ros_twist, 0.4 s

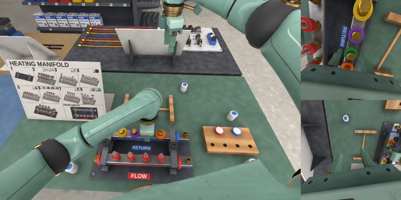R 601 -211 320, 1 -1 -100, -100 2 -1, 53. L 342 -61 97, 0 2 -100, 96 -27 0, 53. Base. Camera 106 -17 631, 59 -14 -79, -23 -97 0

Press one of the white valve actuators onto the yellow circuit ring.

right_twist: {linear: {x: 0.000, y: 0.000, z: 0.000}, angular: {x: 0.00, y: 0.00, z: 0.00}}
right_gripper: {position: 0.053}
left_twist: {linear: {x: 0.028, y: 0.121, z: 0.096}, angular: {x: 0.00, y: 0.00, z: 0.00}}
left_gripper: {position: 0.058}
cmd_vel: {linear: {x: 0.000, y: 0.000}, angular: {z: 0.000}}
